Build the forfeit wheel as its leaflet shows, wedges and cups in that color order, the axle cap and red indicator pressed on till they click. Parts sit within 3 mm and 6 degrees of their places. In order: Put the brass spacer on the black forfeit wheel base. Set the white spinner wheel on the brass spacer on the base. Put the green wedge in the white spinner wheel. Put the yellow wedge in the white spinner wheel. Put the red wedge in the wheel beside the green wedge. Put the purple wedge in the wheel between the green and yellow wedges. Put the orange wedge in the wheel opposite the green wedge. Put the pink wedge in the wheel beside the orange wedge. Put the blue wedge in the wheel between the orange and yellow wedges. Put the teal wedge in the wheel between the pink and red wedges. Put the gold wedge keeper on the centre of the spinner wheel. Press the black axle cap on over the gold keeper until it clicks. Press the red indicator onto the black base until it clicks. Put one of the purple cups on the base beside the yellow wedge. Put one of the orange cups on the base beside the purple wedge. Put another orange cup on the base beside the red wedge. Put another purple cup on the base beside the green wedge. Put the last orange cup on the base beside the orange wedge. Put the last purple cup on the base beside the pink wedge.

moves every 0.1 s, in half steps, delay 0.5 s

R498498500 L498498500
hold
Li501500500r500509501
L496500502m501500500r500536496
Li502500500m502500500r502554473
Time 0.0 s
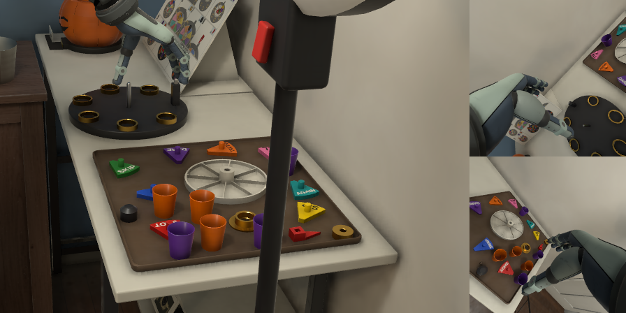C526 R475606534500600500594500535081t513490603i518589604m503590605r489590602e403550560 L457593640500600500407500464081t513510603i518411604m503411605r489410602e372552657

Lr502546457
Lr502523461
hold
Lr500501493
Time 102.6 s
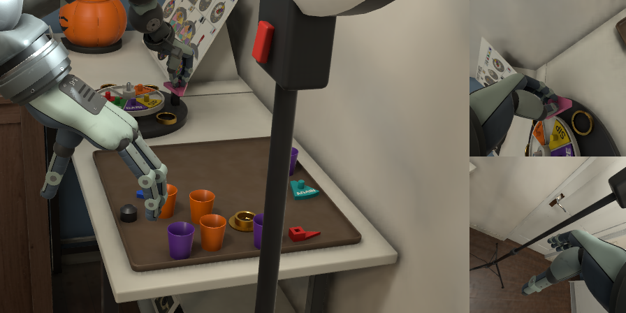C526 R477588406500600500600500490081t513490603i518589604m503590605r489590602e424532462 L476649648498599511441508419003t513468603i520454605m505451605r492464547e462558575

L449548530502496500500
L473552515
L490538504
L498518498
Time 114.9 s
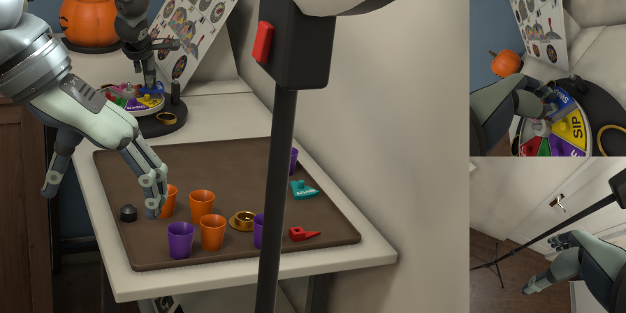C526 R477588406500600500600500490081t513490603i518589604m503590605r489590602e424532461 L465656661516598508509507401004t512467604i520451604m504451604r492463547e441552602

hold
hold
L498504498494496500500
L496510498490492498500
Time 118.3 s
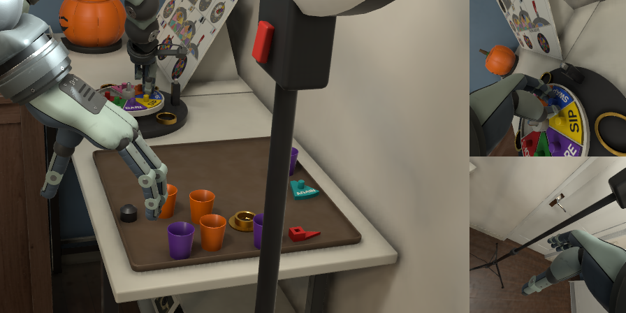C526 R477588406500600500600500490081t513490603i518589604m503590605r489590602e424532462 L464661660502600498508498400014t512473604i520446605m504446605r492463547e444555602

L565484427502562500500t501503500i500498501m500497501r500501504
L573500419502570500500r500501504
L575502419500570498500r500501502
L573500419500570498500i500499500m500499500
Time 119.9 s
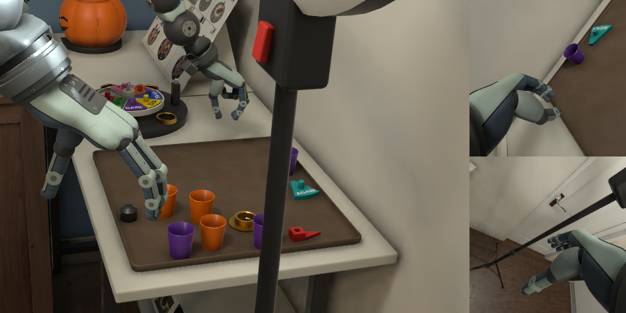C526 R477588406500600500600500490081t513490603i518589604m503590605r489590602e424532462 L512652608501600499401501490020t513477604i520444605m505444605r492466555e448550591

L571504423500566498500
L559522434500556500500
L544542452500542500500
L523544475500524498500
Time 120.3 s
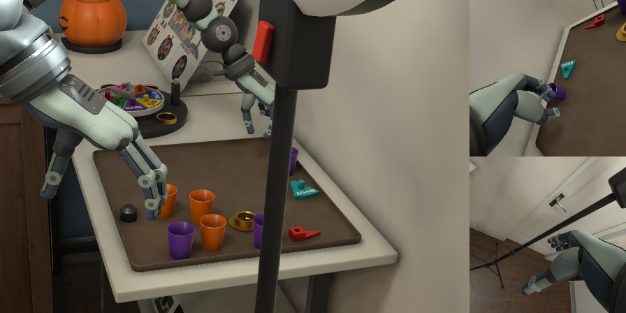C526 R477588406500600500600500490081t513490603i518589604m503590605r489590602e424532462 L528652590500600499409500541020t513477604i520444605m505444605r492466555e458560589

L506534490
L498516498
hold
hold
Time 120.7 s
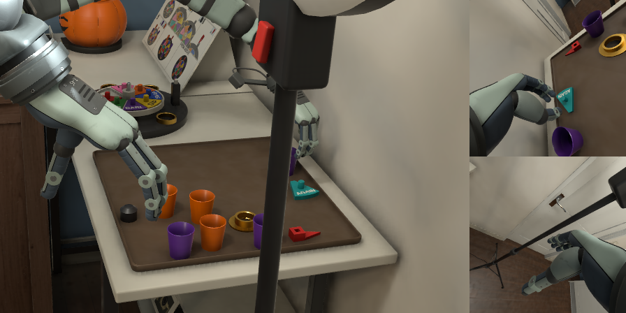C526 R477588406500600500600500490081t513490603i518589604m503590605r489590602e424532462 L542656575499600500436499577020t513477604i520444605m505444605r492466555e468580587

hold
L498506498
L498512498
L496516498
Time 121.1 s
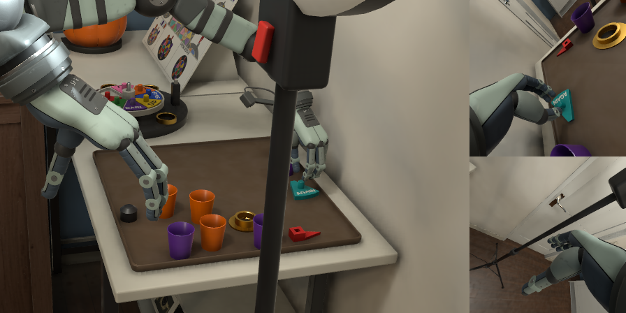C526 R477588406500600500600500490081t513490603i518589604m503590605r489590602e424532462 L544662573500600500442500581020t513477604i520444605m505444605r492466555e469586587

L498518500t500498500i500502500m500502500
L498518500t500495500i500505500m500505500
L496514500i500505500m500505500
L498506498t500496500i500506500m500505500
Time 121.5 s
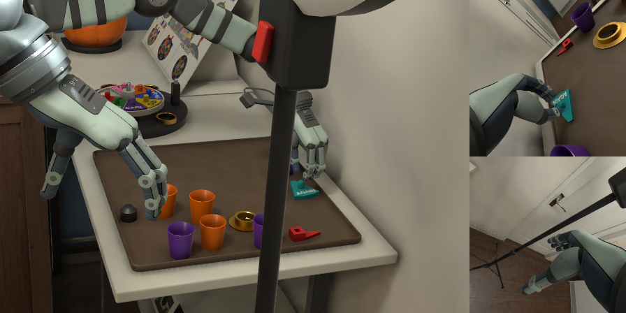C526 R477588406500600500600500490081t513490603i518589604m503590605r489590602e424532462 L544664573500600500441500581020t513477604i520444605m505444605r492466555e469587587

Lt500496500i500505500m500505500
Lt500496500
Lt500498499i500502499m500501499
Lt500493497i499504498m500502498r500500499
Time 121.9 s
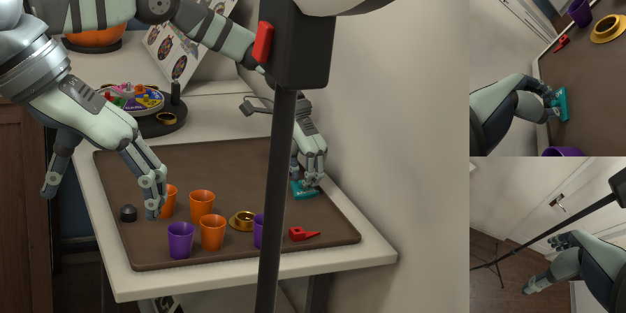C526 R477588406500600500600500490081t513490603i518589604m503590605r489590602e424532462 L544668573500600500441500581015t513475604i520447606m505447605r492466555e470590587

Lt501487495i498506497m500505497r500500497
Lt501487495i498507497
Lt502487496m500506498
Lt502490497i499506498m499504498r500500498
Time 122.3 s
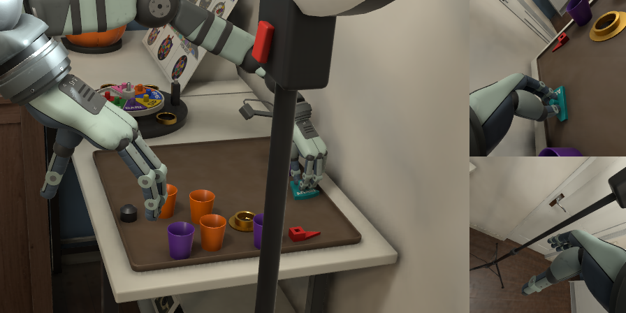C526 R477588406500600500600500490081t513490603i518589604m503590605r489590602e424532462 L544668573500600500441500581007t513471605i520452606m505452605r492466555e470590587

Lt501492498i499505499r500500498
Lr500500498
Lm500503499r500500498
L496490500i499505498r500500498
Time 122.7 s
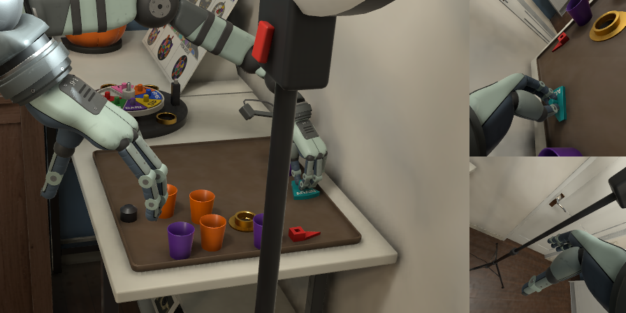C526 R477588406500600500600500490081t513490603i518589604m503590605r489590602e424532462 L544668573500600500441500581004t512469603i520452605m505453604r492466553e470590587

L496478500
L494454502500496500500
L486428505500490500500r500499499
L471424517500472502500
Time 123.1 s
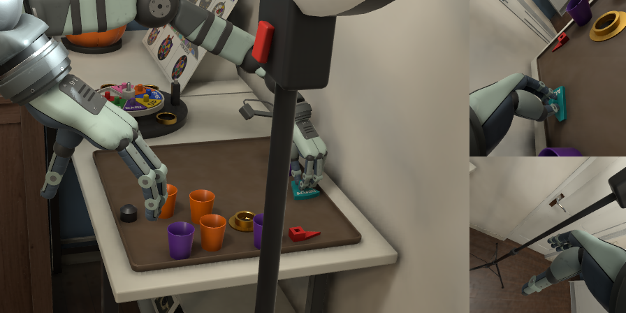C526 R477588406500600500600500490081t513490603i518589604m503590605r489590602e424532462 L544668573500600500441500581004t512470604i520452605m504453604r492466550e470590587

L449442536502450504500i499506498r500499499
L434464553504434504500t502490496i499507497m500504498
L428480559504426502500t502488496r500499499
L426492559504424502500t502488495i499508497m500505497
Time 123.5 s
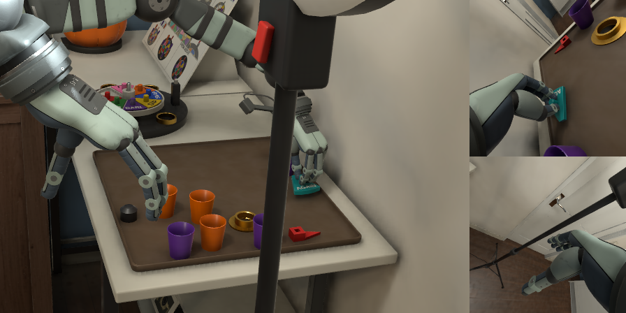C526 R477588406500600500600500490081t513490603i518589604m503590605r489590602e424532462 L544662573500600500440500580004t512470604i520452605m505453604r492466549e468581587

L426496559504426504500t502487495
L428494559504426504500e471452475
L428494559506426504500e482460459
L428494559508426502500e486468457
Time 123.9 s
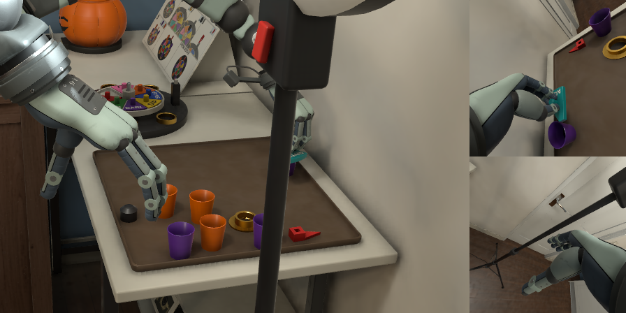C526 R477588406500600500600500490081t513490603i518589604m503590605r489590602e424532462 L533651582498600501414498551004t513469604i520452605m505453604r492465548e459558585

L430494557506426502500t502490496m500505498e490478462
L430494559506426502500t502488496i497509497m500506498e493484466
L430494561508424502500
L428494559508424502500
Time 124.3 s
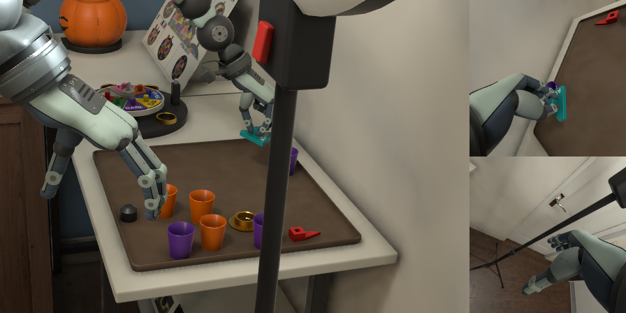C526 R477588406500600500600500490081t513490603i518589604m503590605r489590602e424531462 L516650597496600502400496491003t513469603i521452605m505453604r492464547e452547580

L428494559508424502500
L430494559508426500500
L430494561510426500500
L428494561510426500500t501490496i499507497m500504498
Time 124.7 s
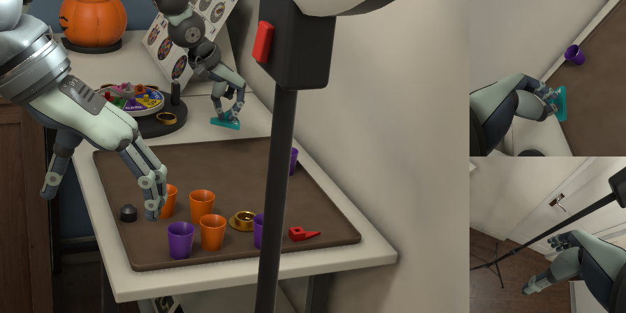C526 R477588406500600500600500490081t513490603i518589604m503590605r489590602e424532462 L503649609494600503416497446003t513469604i520452605m505454604r492464547e450543573

L428494561510424500500t501488496i499508497
L428494561510424500500t501490497i499507497
L430494561510426500500t501492498i498506498m499503499
L430494559512426498500
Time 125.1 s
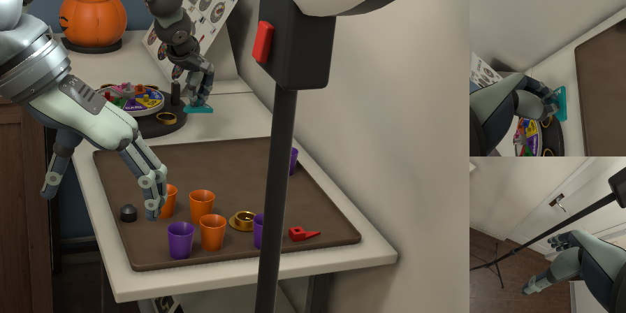C526 R477588406500600500600500490081t513490603i518589604m503590605r489590602e424532462 L486648623491599505463501407004t513469604i520453605m505454604r492464547e451544570

L428494559512426498500t501491497i498505498
L428494561512426498500
L430494561512426498500t501492498m500502499
L428494561512426500500
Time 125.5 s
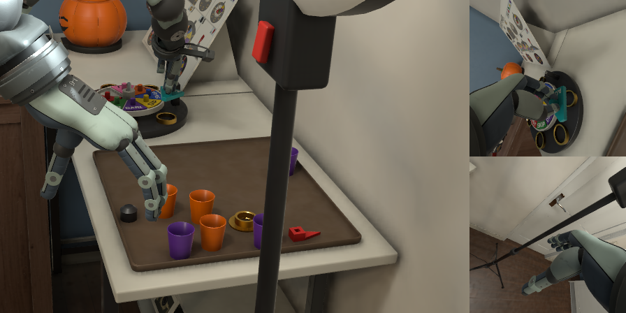C526 R477588406500600500600500490081t513490603i518589604m503590605r489590602e424532462 L473647635489599506511507401004t513470604i521453605m506454605r492464547e454548574

L428494561514426501500t501492497i499506498
L436512553514436499500m500503498
L452542538510452498500t501490497i499507498
L469556521506472498500t502489496i499508497m500504498
